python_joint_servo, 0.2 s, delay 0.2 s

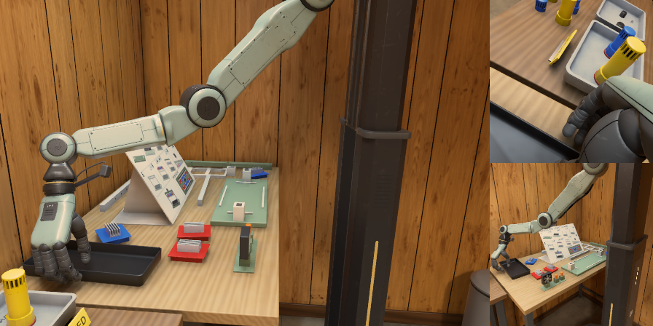R joints -21 39 42 24 -78 -60, 612 296 40, -19 -22 -96, 15 96 -25, 32, tips 19 31 149, 28 82 150, 6 81 150, -16 82 146. Torso joints 769. Base. Camera 266 1048 489, -3 -96 -27, -100 2 1
arm.servo_j([-0.371, 0.687, 0.740, 0.421, -1.353, -1.052])
arm.gripper.move(0.032)
arm.move_thumb(0.019, 0.031, 0.149)
arm.move_index(0.028, 0.082, 0.150)
arm.move_middle(0.006, 0.081, 0.150)
arm.move_ring(-0.016, 0.082, 0.146)
torso.move(0.769)
base.move(0.000, 0.000, 0.000)

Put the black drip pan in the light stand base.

arm.servo_j([-0.371, 0.699, 0.684, 0.429, -1.310, -1.081])
arm.move_thumb(0.019, 0.030, 0.149)
arm.move_middle(0.005, 0.082, 0.150)
arm.move_ring(-0.016, 0.083, 0.146)
